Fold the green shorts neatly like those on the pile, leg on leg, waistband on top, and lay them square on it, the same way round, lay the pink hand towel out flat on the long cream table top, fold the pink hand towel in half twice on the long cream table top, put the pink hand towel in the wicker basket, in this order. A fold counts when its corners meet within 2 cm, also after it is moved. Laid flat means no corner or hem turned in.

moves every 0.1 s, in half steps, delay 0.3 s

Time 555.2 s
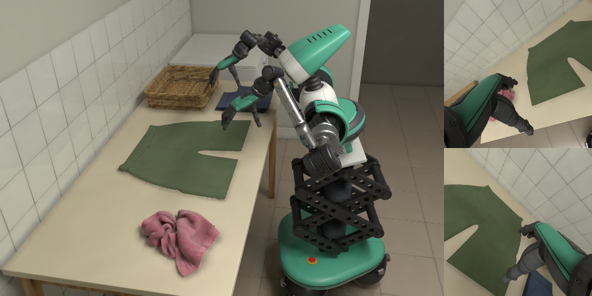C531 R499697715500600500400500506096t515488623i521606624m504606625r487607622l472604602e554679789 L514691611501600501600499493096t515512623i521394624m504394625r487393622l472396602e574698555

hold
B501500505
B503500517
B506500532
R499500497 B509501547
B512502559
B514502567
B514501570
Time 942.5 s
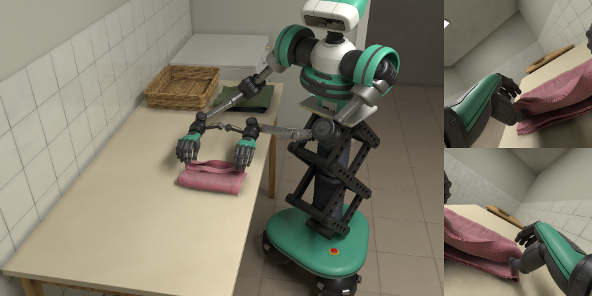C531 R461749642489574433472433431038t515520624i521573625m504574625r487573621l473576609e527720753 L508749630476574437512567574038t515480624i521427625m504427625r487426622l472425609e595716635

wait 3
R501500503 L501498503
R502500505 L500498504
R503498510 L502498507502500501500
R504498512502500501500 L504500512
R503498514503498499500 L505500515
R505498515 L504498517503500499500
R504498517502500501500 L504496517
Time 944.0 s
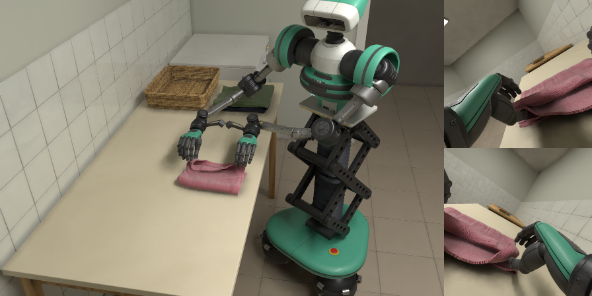C531 R463749648489575435473435429038t515520624i521573626m504574625r487573621l473576609e528719758 L510748636476575438512565575038t515479624i521427625m504427625r487426622l472425609e595717637

R503500510 L503500510
R502498507e495490509 L502500507
Re493492506
hold
hold
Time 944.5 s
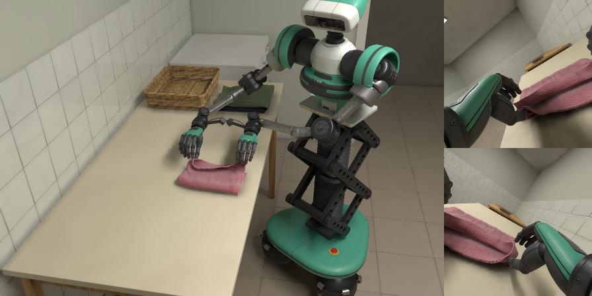C531 R464748652489576436472436429038t515520624i521573626m504574625r487573621l473576609e528717762 L511748640477576440512564576038t515479624i521427625m504427625r487426622l472425609e595717639

hold
R500498500503500499500t500497500i500504500m500503500r500503500l500503500 L500498496
R503498499t500491500i500509500m500508500r500509500l500508500 L498500493502500501500
Rt500488500i500512500m500511500r500512500l500511500 L500502489
R503500497503498499500m500509500 L499504485503500499500
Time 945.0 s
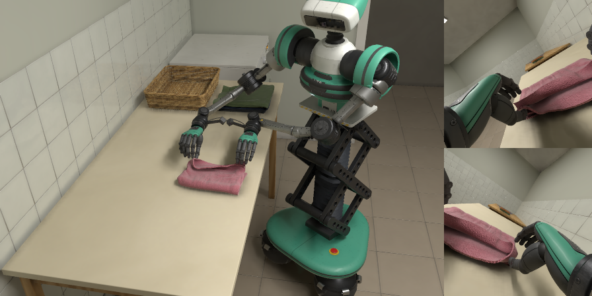C531 R464748652490576436473436429038t515520624i521573626m504574625r487573621l473576609e528717763 L511748640477576440512564576038t515479624i521427625m504427625r487426622l472425609e595717639

R503500493507498498500 L499504480507500498500
R504498489510498497500l500501500 L498504482511500498500
R504498489515498495500 L499502487516502497500e503498480
R502500490517498494500 L499502491518502496500e501492475
R499502491519498494500 L498500493520502497500e498488471
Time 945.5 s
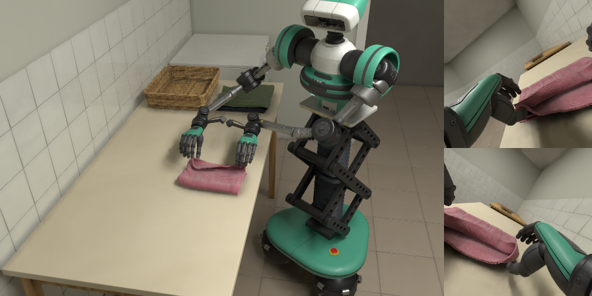C531 R464748651491578438472438426062t515509624i521585626m504585625r487586621l472588609e526715763 L510749637477578442512561578038t515479624i521427625m504427625r487426622l472425609e595718637

R500504489519498494500 L500500494521502495500e499486470
R500502489517498494500 L500500494521502495500e499486470
R500504489517498494500 L498500495522502498500e499484470
R500504489519498494500 L500500496523502496500e500484472
R499502491519498494500 L500500496521504495500e500482472
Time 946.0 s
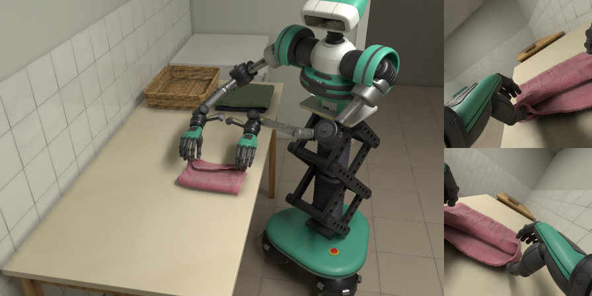C531 R465749649496587451471452417063t515508624i521585626m504586625r487586621l472588609e517706762 L510750635479588457516547587038t515479624i521427625m504427625r487426622l472425609e596716630

R500502494517498494500 L500502496521504495500e502484473
R502504494515498495500 L500502496521502495500
R503504493514498497500 L500500496521502495500
R500502494514498497500 L500500496521502495500
R500502496514498497500 L500502496521502495500
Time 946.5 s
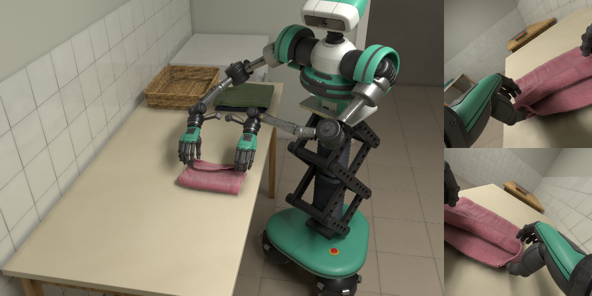C531 R465751647503594466470469410063t515508624i521585626m504586625r487586621l472588609e513702756 L510751634482595476520528594038t515479624i521427625m504427625r487426622l472425609e596711622

R500502496514498497500 L500502496521502495500
R501504496514498497500 L498502495521504495500
R501502496512498496500 L500504496521504495500
R501502496511498498500 L499502497518502496500
R500502496510500497500 L499500497514502497500e503496493
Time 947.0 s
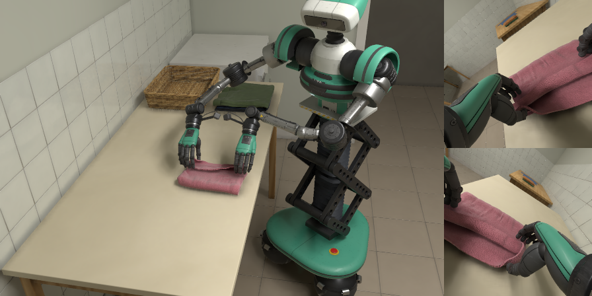C531 R465752646507598479471482406063t515508624i521585626m504586625r487586621l472588609e510701750 L510752634486599496523507597038t515479624i521427625m504427625r487426622l472425609e598712620

R501502498507500498500 L499500497511502498500
R500500500504498500500 L499500497509500499500
L500502500
R500500500503500499500
hold
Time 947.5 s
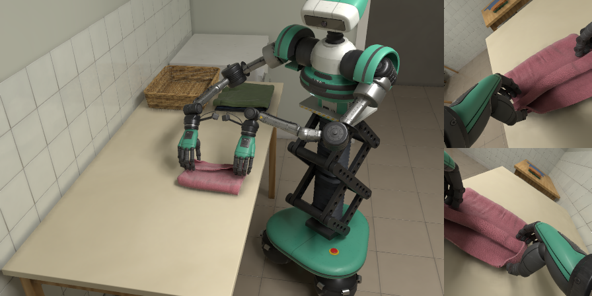C531 R465753645510599489471492404063t515508624i521585626m504586625r487586621l472588609e509700746 L509752634490599512525491596038t515479624i521427625m504427625r487426622l472425609e599712618

hold
Rt500504500i500498500m500497500r500497500l500497500 Lt500497500i500503500m500502500r500503500l500503500
Rt500506500i500496500m500495500r500495500l500495500 Lt500495500i500505500m500504500r500506500l500505500
Ri500496500r500495500l500495500 L502500501i500505500m500504500l500505500
Rt500505500i500495500m500495500r500495500l500495500 Lt500495500i500505500m500504500r500506500l500505500
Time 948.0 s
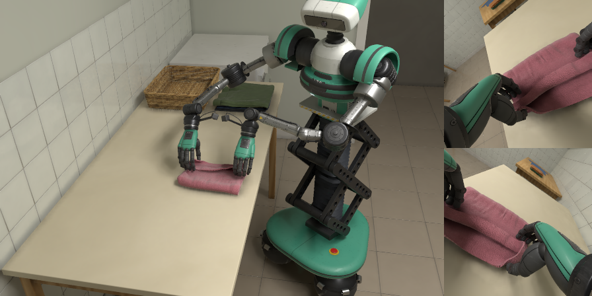C531 R465753645510599491472494404063t515508624i521585626m504586625r487586621l472588609e509700745 L509753634490599513525489596038t515479624i521427625m504427625r487426622l472425609e599712618

Rt500504500i500495500m500495500r500495500l500495500 Lt500496500i500505500m500504500r500506500l500505500
Rt500504500i500495500m500495500r500495500l500495500 Lt500496500i500505500m500504500r500506500l500505500
Rt500504500i500495500m500495500r500495500l500495500 Lt500496500i500505500m500504500r500506500l500505500
Rt499504500i500494500m500495500r500495500l500495500 Lt500496500i500505500m500504500r500506500l500506500
Ri500494500m500496500r500495500l500495500 Lt499496500i500505500m500504500r500506500l500506500
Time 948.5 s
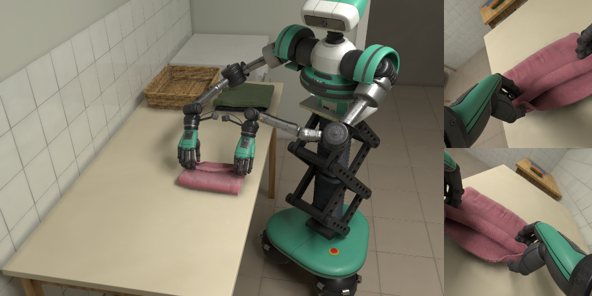C531 R465753645510599491472494404048t515516624i521578626m504578625r487579622l472579609e509700745 L509753634490599513525489596023t515472624i521435625m504433625r487436622l472433609e599712618

Rt500504500i500494500m500496500r500495500l500495500 Lt499495500i500506500m500504500r500506500l501506500
Rt500504500i500494500m500496500r500495500l500495500 Lt500495500i500506500m500505500r500506500l501506500
Rt500504500i500494500m500496500r500495500l500495500 Lt500495500i500506500m500505500r500506499l500506500
Rt500504500i500494500m500496500r500495500l500495500 Lt500494499i500506499m500505500r500506499l500505500
Rt500504500i500494499m500496500r500495500l500495500 Lt500493499i500507499m500505500r500505500l500506500
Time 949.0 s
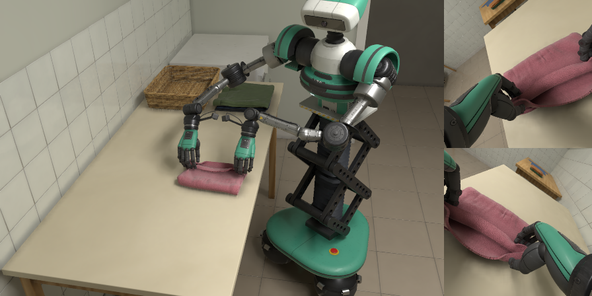C531 R465753645510599491472494404035t515520624i521570626m504571625r487572622l472571609e509700745 L509753634490599513525489596011t515466625i521443626m504439625r487445622l472442609e599712618

Rt500504500i500494499m500496500r500495500l500495500 Lt500494499i500507498m500505500
Rt500504500i500494500m500496500r500495500l500495500 Lt500497499i500507498m500506500
Rt500505500m499496500r500495500l500495500 Li500503499m500506499
Rt500505500i500496500m499495500r500495500l500495500 Lm500508499
Rt500505500i500494500m500495500r500495500l500495500 Lt501487497i499505498m500504498
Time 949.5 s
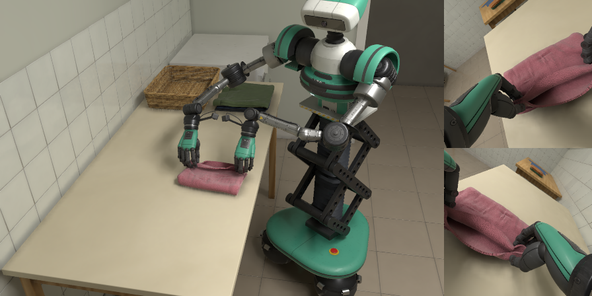C531 R465753645510599491472494404022t515526624i521560625m505565625r487564622l472563609e509700745 L509753634490599513525489596005t515466626i522448626m504445626r487452622l472450610e599712618

Rt499505500m500495500r500495500l501495500 Lt503471489i498514494m501507495
Rt499505500i500494500m500495500r500494500l501494500 Lt505457479i497521490m501511493
Rt500506500i500493499m500495500r500494500l500495500 Lt506454475i497524488m502513493
Rt500507500i500493498m500494500r500494500l500495500 Lm502513493
Rt500508499m500494499r500494499l500496500
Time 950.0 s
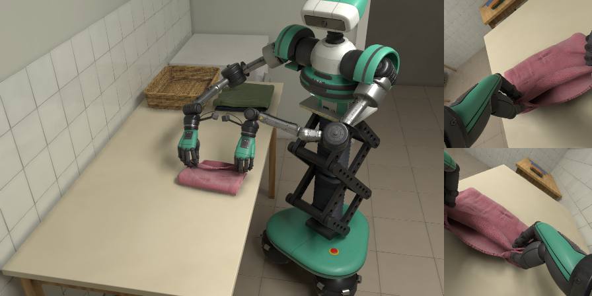C531 R465753645510599491472494404009t515532625i521554626m504559626r487556622l472555609e509700745 L509753634490599513525489596003t515466625i522449626m504447626r487453622l472451609e599712618

Rt500504499m500493499r500495499
Ri500497499m500493499
Rm500493499
Rt501522493i499490496m501496497 Li497525487
Rt504538484i497482492m501493495
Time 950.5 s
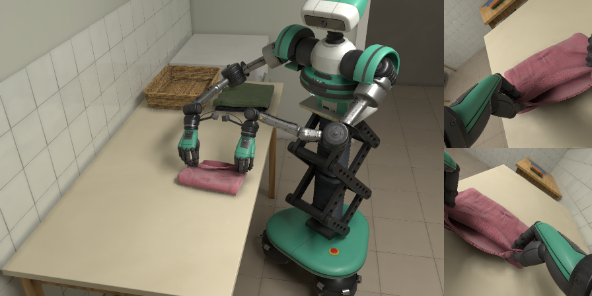C531 R465753645510599491472494404005t515532626i522552626m504552626r487549622l472549609e509700745 L509753634490599513525489596002t514465625i521448626m502447626r487453622l472451609e599712618

Rt506548475i497476488m502489493
Rm501488493
L500500500
Ri497474487
Rt506543475i497473486m503487493
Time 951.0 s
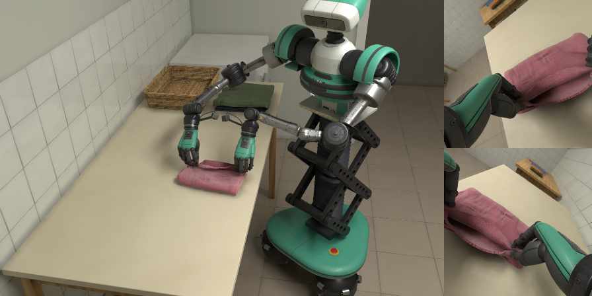C531 R465753646510599491472494404000t516537625i522552626m507552626r487548622l472549609e509700745 L509753634490599513525489596002t514465625i522448626m502447626r487453622l472451609e599712618

R500502500 L500502500
hold
Rt506543475
hold
hold
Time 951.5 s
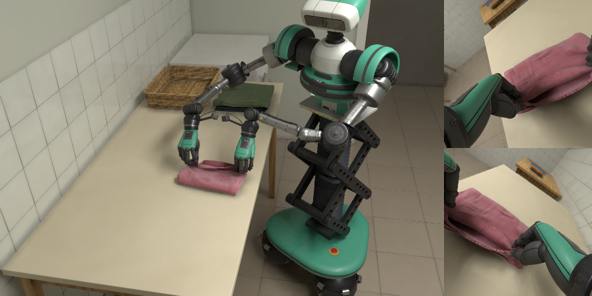C531 R465753645510599491472494404000t515538625i522553626m501551626r487548622l472549609e509700745 L509753634490599513525489596002t514465625i522448626m502447626r487453622l472451609e599712618

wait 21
R501494498 L498494499496500500500
R500488496498500499500 L499486497493500502500
R498478495 L500476496490500503500
R496468492 L500468494488500504500
R497458490498498499500 L499460491485500505500
R498454489 L498454489485500505500
R498450489496500500500 L498452489485500505500
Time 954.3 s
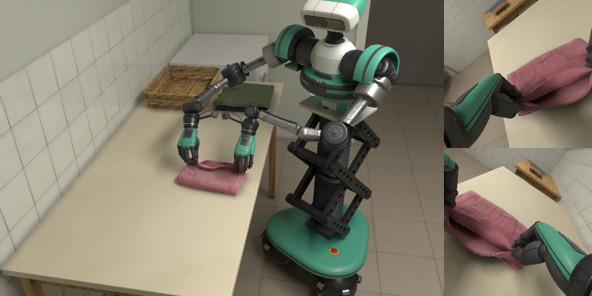C531 R465750645511599490472494404000t516538625i522553626m501551626r487548622l472549609e508699745 L509749633489599508525496597002t514465625i522448626m502447626r487453622l472451609e599711617

R498450489494502500500 L500452489488500504500e490478486
R498450489491502501500 L500450489488502504500
R499450487489502502500 L499450487488502504500
R500452487489504502500 L500452487490500503500
R500452489491504501500 L500452487490500503500
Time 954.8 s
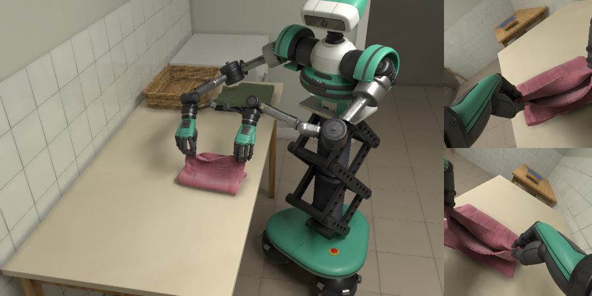C531 R464737642511598487472490405000t516538625i522553626m501551626r487548622l472549609e507696744 L509737629484599495525509596002t514464625i522448626m502447626r487453622l472451609e597707615

R500450489491504501500 L500452487490500503500
R501450492489502502500 L500450487490500505500
R502452494489502502500 L502450488490500505500
R501452496490504503500 L502450488492500504500
R503450497490506503500i496472486 L502450488492502504500e496474483
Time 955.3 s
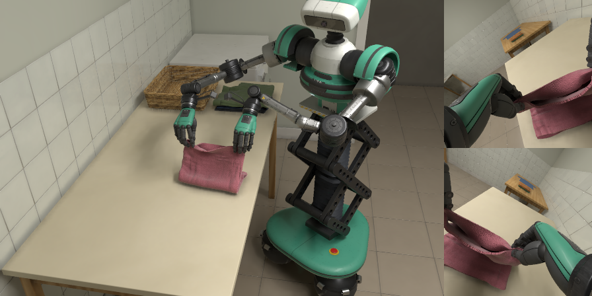C531 R464724638509597477469480407000t516538625i522553626m501551626r487548622l472549609e506694745 L508724625481597486525519595002t515464625i522448626m502447626r487453622l472451609e595702612

R507450498490508503500e496484516 L504452491490504503500
R508452501490508503500 L505452491490506503500
R512450502490508503500 L507450492490506503500
R513452505492510504500 L510450491492506504500
R514452503492510504500 L510450491492508504500
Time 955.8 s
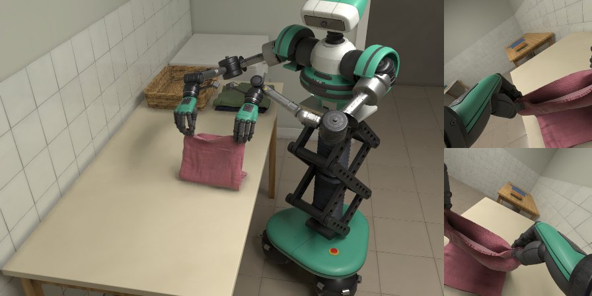C531 R465710637504594468465471411000t515539625i522553626m501551626r487547621l472549609e505692748 L509711622477595478526528592002t515464625i522447626m502447626r487453622l472451609e594696608

R516452504490510503500 L512452490490508503500
R518452503490510503500 L512452490490506503500
R519454505492510504500 L515454489492506505500e510476478
R522454504492510504500 L516454487492508505500
R526456504492514504500 L519456484492512504500
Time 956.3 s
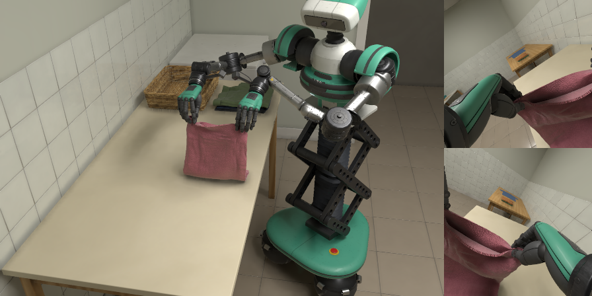C531 R468698637498591460458463417000t515539625i522553626m501551626r487547621l472549609e505689753 L511697619472592472531536588002t515463625i522447626m502447626r487453622l472451609e595691604

R529458502494518504500 L520456482493516502500
R533460502495518502500 L522460481495518502500
R538462501495518502500 L524464481497518503500
R542466503497518503500 L525468479497516503500
R544470504497518503500m504486493 L525468479495516502500
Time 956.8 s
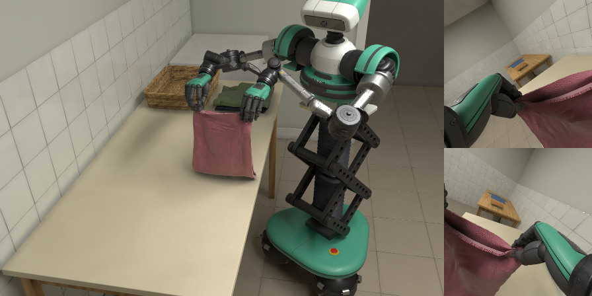C531 R475686638490588455449456426000t515539625i522553627m501551626r487547621l472549609e505687756 L516685615466589469539543581002t515463625i522447626m502447627r487453622l472451609e600686597

R544472502497516503500 L527472480495516502500
R542474501497516503500t506542476e494494483 L527474478497514503500
R540478502497514501500 L525480479497512501500
R533482502497512501500 L521484484497510501500
R525490501499508502500t506542476 L515488489499508502500e529494485
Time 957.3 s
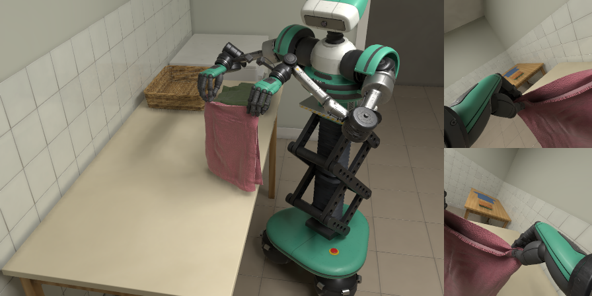C531 R486677639480586454439452437000t515539624i522553626m502552626r487547621l472549609e505686754 L522677609459587472550547572002t516463625i522447627m502447626r487453622l472451609e611685590

R516492502499506502500 L509490493499506502500
R508496501 L506494496
hold
hold
hold
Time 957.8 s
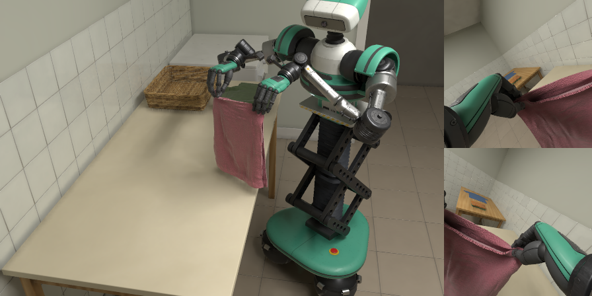C531 R493674639474585454434450444000t515540624i522553627m502552626r487547621l472549609e503686749 L526674606456586474555549568002t516463625i522446627m502447626r487453622l472451609e620684585

hold
hold
hold
hold
R501498503
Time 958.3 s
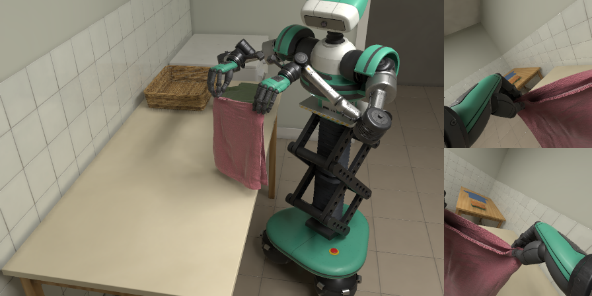C531 R493674639475585454434450444000t515540625i522553627m502552626r487547621l472549609e503686749 L526674606456586474555549568002t516463625i522446627m502447626r487453622l472451609e620684585

hold
hold
hold
hold
hold
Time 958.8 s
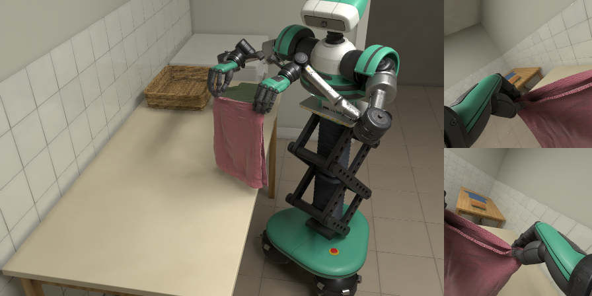C531 R493674639475585454434450444000t515540625i522553627m502552626r487547621l472549609e503686749 L526674606456586474555549568002t516463625i522446627m502447626r487453622l472451609e620684585

hold
hold
hold
hold
hold
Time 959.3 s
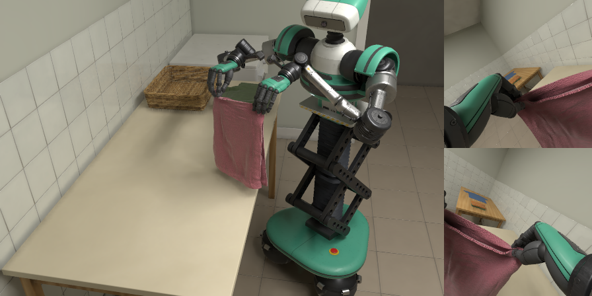C531 R493674639475585454434450444000t515540625i522553627m502552626r487547621l472549609e503686749 L526674606456586474555549568002t516463625i522446627m502447626r487453622l472451609e620684585

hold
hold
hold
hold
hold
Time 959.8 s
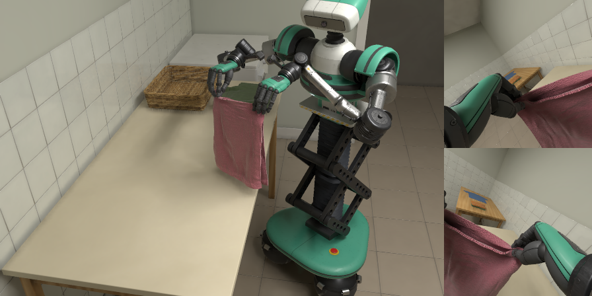C531 R493674639475585454434450444000t515540625i522553627m502552626r487547621l472549609e503686749 L526674606456586474555549568002t516463625i522446627m502447626r487453622l472451609e620684585

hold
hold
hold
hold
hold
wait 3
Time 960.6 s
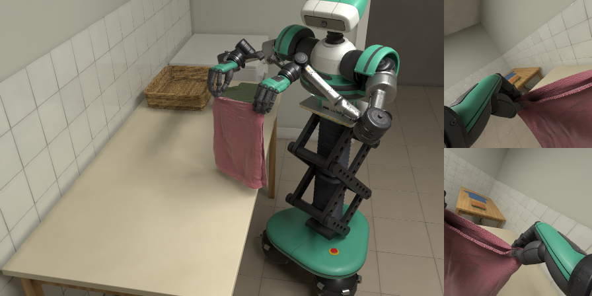C531 R493674639475585454434450444000t515540625i522553627m502552626r487547621l472549609e503686749 L526674606456586474555549568002t516463625i522446627m502447626r487453622l472451609e620684585

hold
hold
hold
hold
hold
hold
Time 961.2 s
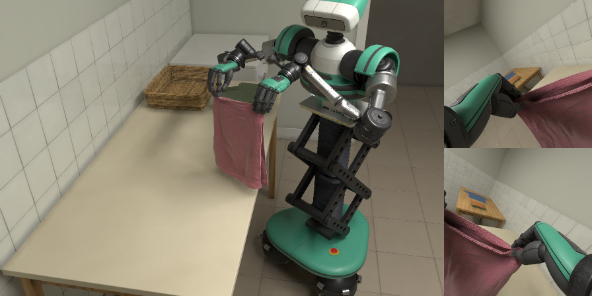C531 R493674639475585454434450444000t515540625i522553627m502552626r487547621l472549609e503686749 L526674606456586474555549568002t516463625i522446627m502447626r487453622l472451609e620684585

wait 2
B500500498
B499502492
B498505482
B498508471
B497511461
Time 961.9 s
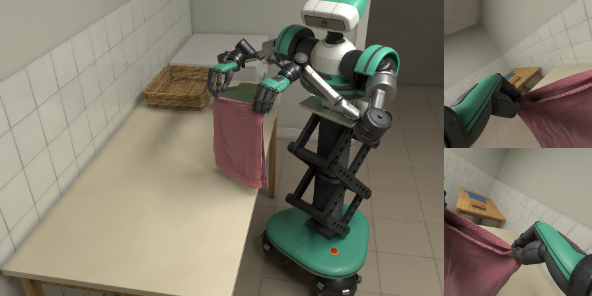C531 R493674640474585454434450444000t515540625i522553627m502552626r487547621l472549609e504686750 L526674606455586474555549567002t516463625i522446627m502447626r487453622l472451609e619684585

B497514453
B496516445
B496517438
B495519431
B495521426
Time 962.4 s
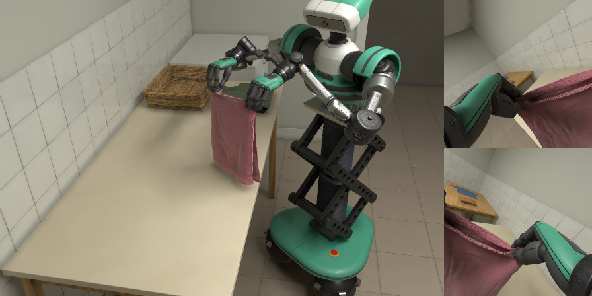C531 R490674652469585458428450452000t515540624i522553627m502552626r487547621l472549609e514686759 L520674615453586479563549561002t516463625i522446627m502447626r487453622l472451609e610684583

B495522423
B495522421
B495522420
B495523420
B496522422
